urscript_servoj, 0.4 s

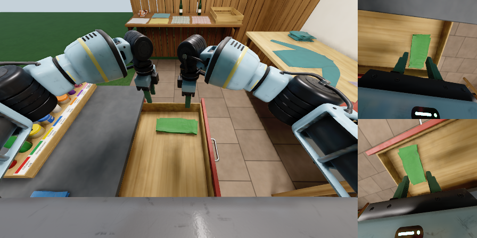R joints 111 11 -78 71 -100 99 157, 578 -42 930, 0 -1 -100, -99 14 0, 45. L joints 116 21 -86 72 88 -92 -47, 605 124 935, 1 -1 -100, 99 -14 1, 46. Torso joints 399. Base. Head 0 52. Camera 192 0 1296, 61 0 -79, 0 -100 0
servoj([1.9373, 0.1920, -1.3607, 1.2466, -1.7399, 1.7218, 2.7427]) # right
rq_move(152) # right
servoj([2.0316, 0.3707, -1.5028, 1.2583, 1.5343, -1.6140, -0.8235]) # left
rq_move(148) # left
set_torso([0.399])
set_base([0.000, 0.000, 0.0000])
set_head([-0.0013, 0.9085])

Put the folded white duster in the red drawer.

servoj([1.9373, 0.1906, -1.3614, 1.2468, -1.7407, 1.7220, 2.7441]) # right
servoj([2.0310, 0.3737, -1.5025, 1.2616, 1.5338, -1.6132, -0.8226]) # left
set_base([-0.004, 0.004, 0.0556])
